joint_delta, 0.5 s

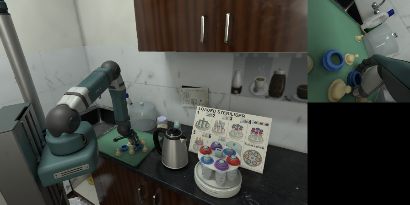R joints -45 64 116 -40 -25, 399 339 22, 25 -11 -96, 42 91 0, 49, tips 15 14 124, 24 77 125, 6 78 125. Torso joints 805. Base. Camera 164 -662 752, 33 86 -38, 92 -38 -7

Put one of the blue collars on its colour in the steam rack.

R522414520566499484t501511499i499494499m500495499 B500500500
